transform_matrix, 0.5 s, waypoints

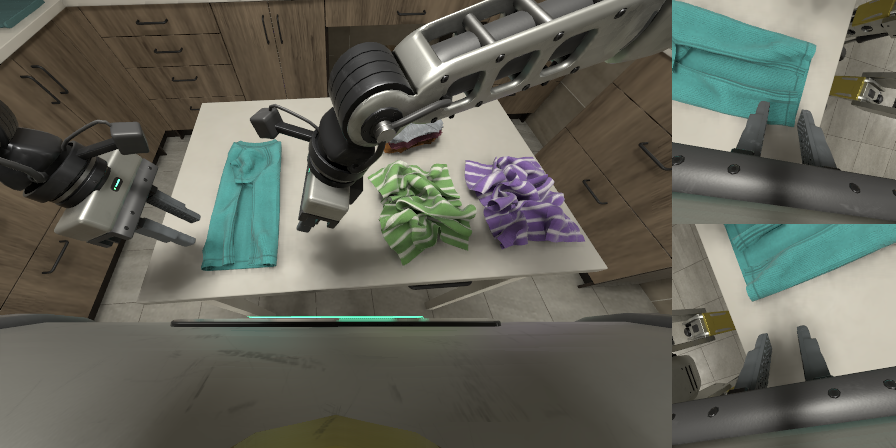R 287 48 954, -1 37 -93, 100 -6 -4, 29. L 264 233 954, 2 -37 -93, -99 -11 3, 32. Base. Head 0 62. Camera 105 0 1267, 47 0 -88, 0 -100 0
right matrix: 0.071 0.997 -0.010 0.287 0.927 -0.062 0.370 0.048 0.368 -0.036 -0.929 0.954; gripper: 0.029
left matrix: 0.114 -0.993 0.015 0.264 -0.922 -0.111 -0.372 0.233 0.371 0.028 -0.928 0.954; gripper: 0.032
base: 0.000 0.000 0.000
head: -0.001 1.083

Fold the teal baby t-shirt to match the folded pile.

right matrix: -0.044 0.999 -0.018 0.245 0.914 0.047 0.403 0.131 0.404 0.001 -0.915 0.895; gripper: 0.032
left matrix: 0.055 -0.998 0.023 0.239 -0.912 -0.059 -0.405 0.244 0.406 0.002 -0.914 0.894
